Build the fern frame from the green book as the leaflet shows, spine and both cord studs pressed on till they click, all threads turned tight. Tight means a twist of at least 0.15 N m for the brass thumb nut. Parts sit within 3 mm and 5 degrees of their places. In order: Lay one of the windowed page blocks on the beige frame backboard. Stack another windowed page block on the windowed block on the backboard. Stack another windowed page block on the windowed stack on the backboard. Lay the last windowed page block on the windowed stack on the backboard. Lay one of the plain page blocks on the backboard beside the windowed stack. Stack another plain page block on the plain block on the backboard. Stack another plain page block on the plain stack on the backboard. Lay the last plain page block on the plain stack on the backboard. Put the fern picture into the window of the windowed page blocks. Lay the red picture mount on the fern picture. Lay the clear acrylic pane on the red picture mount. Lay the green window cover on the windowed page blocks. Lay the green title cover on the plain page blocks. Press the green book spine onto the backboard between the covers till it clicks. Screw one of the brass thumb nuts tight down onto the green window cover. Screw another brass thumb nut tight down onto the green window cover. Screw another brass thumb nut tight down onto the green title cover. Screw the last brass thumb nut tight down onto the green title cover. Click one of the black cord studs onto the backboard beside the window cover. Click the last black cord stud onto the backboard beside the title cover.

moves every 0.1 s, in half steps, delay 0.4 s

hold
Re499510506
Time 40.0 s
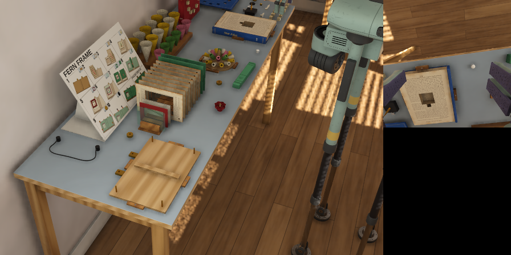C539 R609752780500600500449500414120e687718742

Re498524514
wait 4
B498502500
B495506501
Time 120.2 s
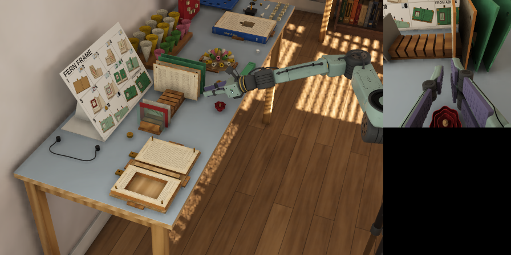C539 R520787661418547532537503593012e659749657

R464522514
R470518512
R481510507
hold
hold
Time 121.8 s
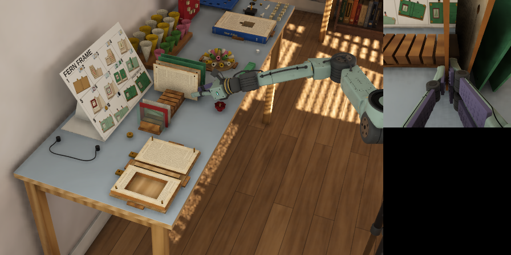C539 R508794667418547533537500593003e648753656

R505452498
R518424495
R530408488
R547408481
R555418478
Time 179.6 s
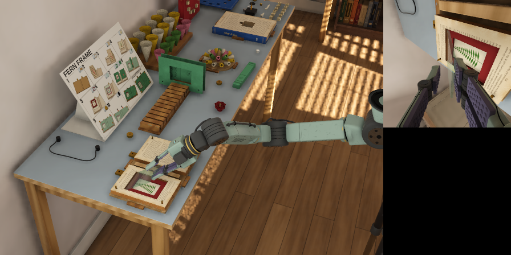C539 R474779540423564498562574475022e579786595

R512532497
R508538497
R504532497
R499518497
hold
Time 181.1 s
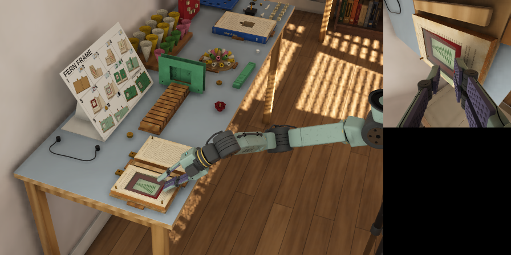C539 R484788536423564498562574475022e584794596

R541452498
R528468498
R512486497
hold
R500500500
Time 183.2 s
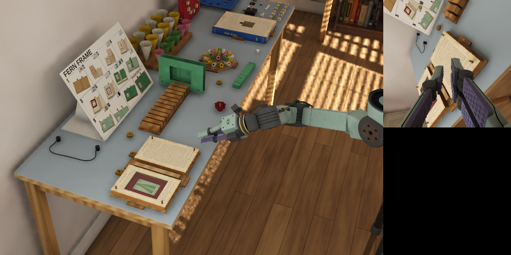C539 R516774580418551525557576531012e607788631

R518496629545490504500
R513496629545492504500
R510498627545492504500e608476519
R511498630547492505500e599470512
R511496630547492505500e590476506
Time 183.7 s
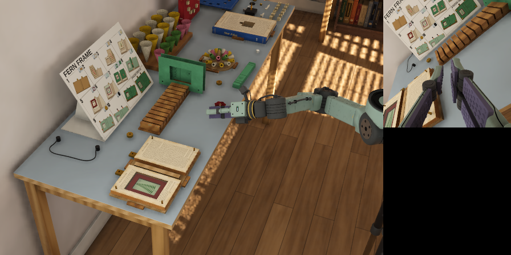C539 R523773613414535537551558564012e638785648

R511496625544492506500
R510498618540492504500
R509498606537492502500
R501498580528494502500
R490498557519496502500
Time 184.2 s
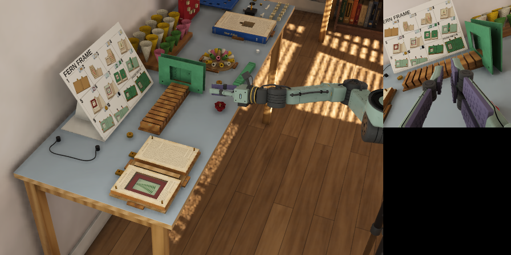C539 R526773647410515541544528586012e665779653

R475498539510498503500
R463498531505500503500
R456500521502500501500
R456502518
R456500517
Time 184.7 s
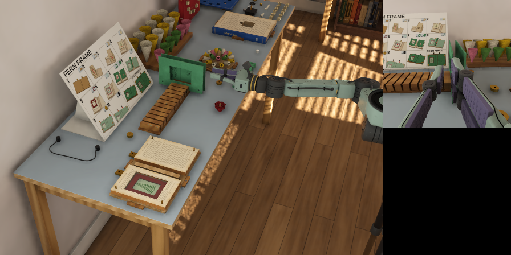C539 R527772672407502538538502593012e674777652

R463500513
R479500507
hold
hold
R500500500
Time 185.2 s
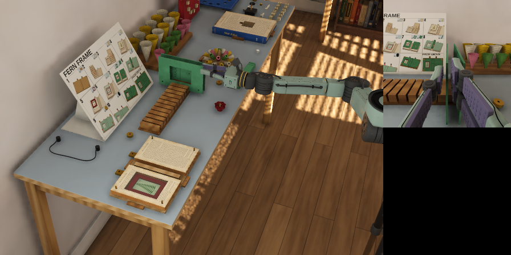C539 R515772678407500537537500593012e662777653

hold
hold
R500500500500500500488
hold
hold
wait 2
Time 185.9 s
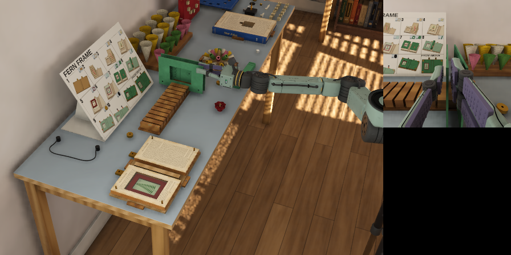C539 R513772679407500537537500593012e661777653

hold
hold
hold
R502490501
R503472499
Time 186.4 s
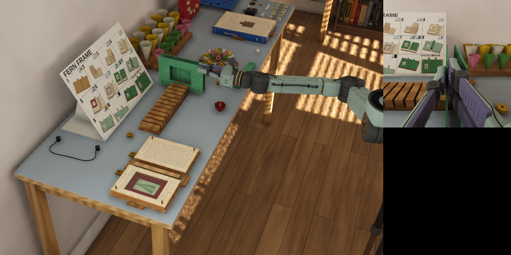C539 R513772679407500537537500593003e661777653

R509448495
R519430493
R536428486
R552444479e555462502
R558462477
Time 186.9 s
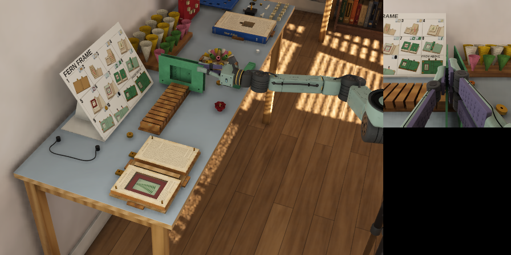C539 R514769679407500538538500593002e661772655

R546476482
R528486489
hold
R501500498
hold
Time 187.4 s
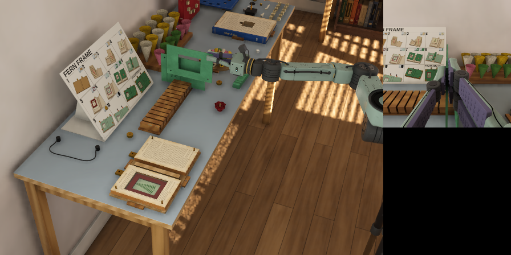C539 R525754674407500538538500593002e673761655

hold
hold
R496502480495500502500
R490504457488500506500
R480504426480500510500
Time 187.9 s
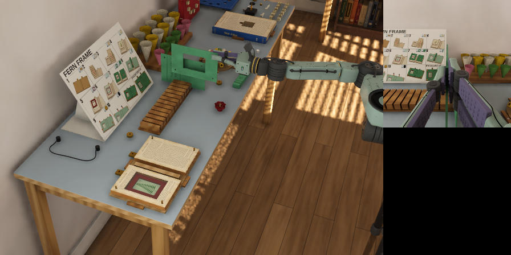C539 R527753673407500537537500593002e674761655

R473506405472500513500
R471506390467500513500
R470508383466500515500
R469506381466500515500
R467508380464500514500
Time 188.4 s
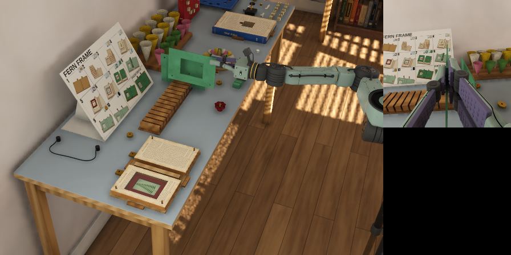C539 R525754663407500537537512592002e671765655

R467508380464500514500
R470510379466500515500
R469512376464498516500
R468514378464500516500
R468520382466500515500
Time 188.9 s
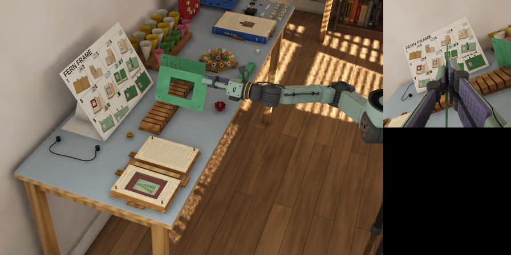C539 R515756629407501538533547581002e646785650

R470524383466500515500
R470528383466500515500
R469534381464500514500
R469540385466498515500e437536414
R470542388466498515500e447532417
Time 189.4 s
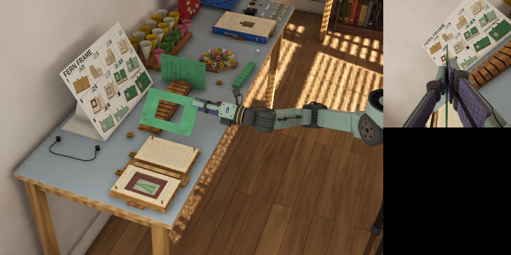C539 R508760601407500538526572564002e625797637

R472544389467500513500e452528415
R473546389470500512500e458524413
R474546394470498512500e464520418
R475544404472498513500e471516426
R481534429478500509500
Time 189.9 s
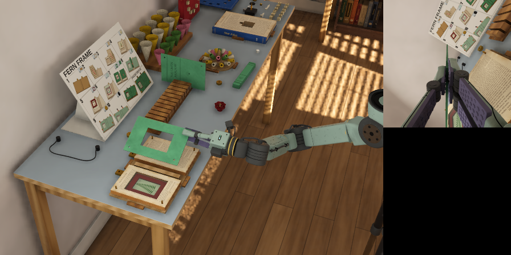C539 R500770570407500538516591538002e606808615

R488528447486500506500
R492528470491498505500
R495534482495498502500
R497536492
R499532497
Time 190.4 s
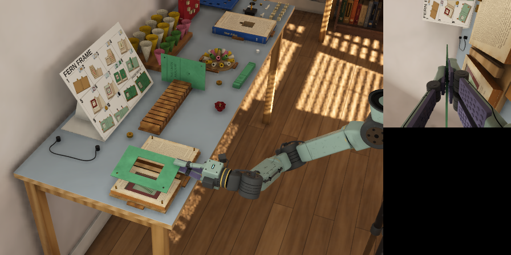C539 R493781546407500538506599514002e597813593

R500520500
hold
hold
R500500500
hold
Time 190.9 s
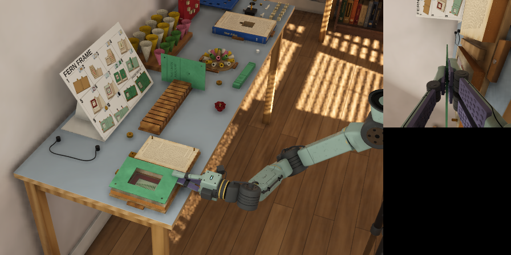C539 R493789543407500537505599512002e599816591

R499504502
R499504502
R500506500
R500508500
R500508500502500501500
R500504500505500498500
R499498497508500497500
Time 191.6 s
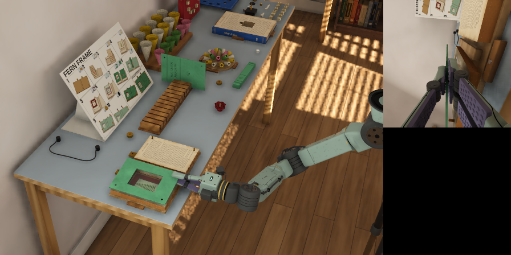C539 R492790543407500537505599512002e599816591

R499496497508500497500
hold
hold
R500500500500500500510
hold
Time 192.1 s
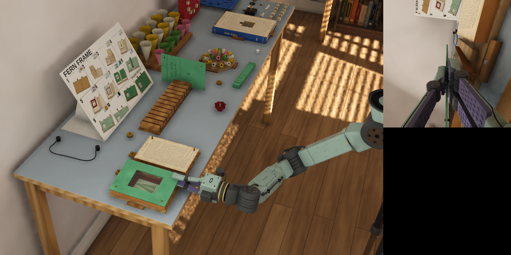C539 R492791543407500537506598516002e599816591

R502500501499500502504
R513500495
R527502491
R536500486
R540498486500500500505e509508500
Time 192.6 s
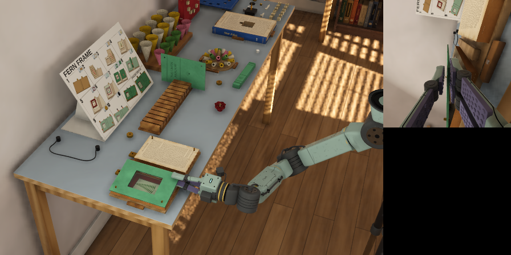C539 R492791543407500537507598517015e599816591

R540490486
R538478490
R535460497
R530446501
R522448504
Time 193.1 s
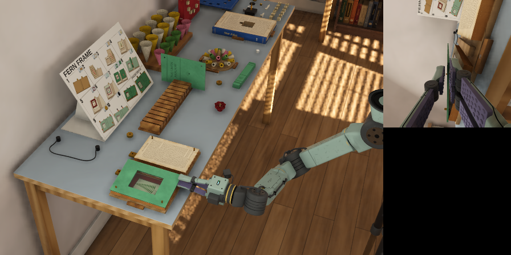C539 R500791540407500537506598517008e602818591

R517462502
R508480502
hold
hold
hold
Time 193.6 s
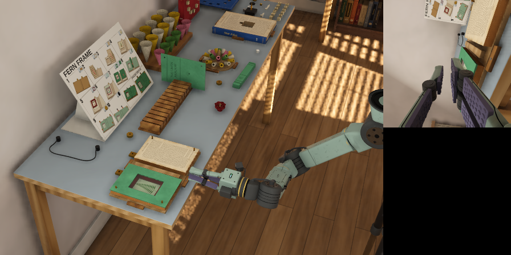C539 R508780540407500537506598517012e600817591

hold
hold
R500502500
hold
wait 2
R505500522504498495500
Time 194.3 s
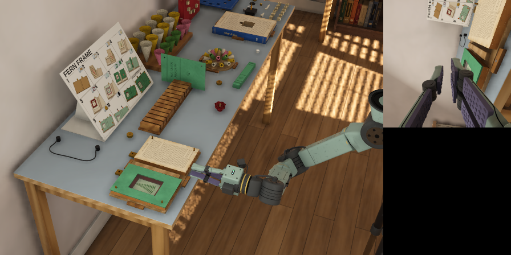C539 R509778540407500537506598517012e600817591

R511498545511498490500
R518496578518496486500e537500567
R524494598524492483500
R529492619528492478500
R531492624529492476500
R530494626529492476500e577474602
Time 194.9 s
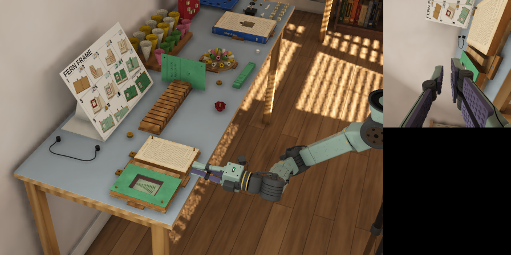C539 R510778546407502536511597522012e604818598

R528496627529490476500
R525498628530492475500
R524500629530492475500
R522504629529492476500
R520506629529492476500
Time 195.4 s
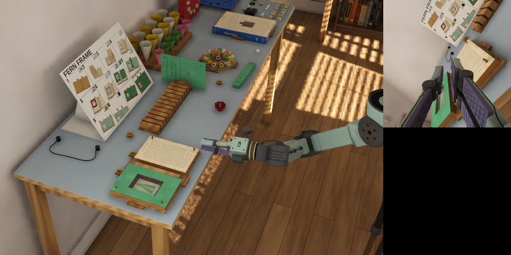C539 R517777573405511531524586544012e620815619

R516510628529492476500
R513512630529492476500
R511514630527492475500
R510514627527492477500
R508516630528492478500
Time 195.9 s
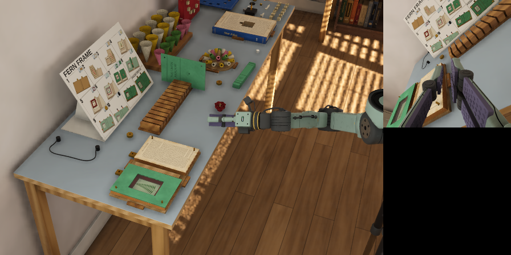C539 R524777610407524528537562569012e649797644

R507518628528490478500
R508518630529492476500
R508516626527492477500
R506516621527492477500
R506514603522494482500
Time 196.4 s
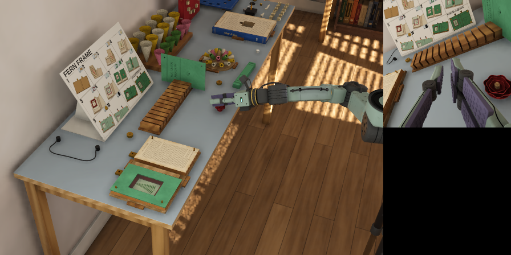C539 R527781644411536529541534585012e667775654

R500514582518496486500e492458503
R491514560511496490500e483474503
R476520540507498495500e471488504
R467524526504500497500
R460522518
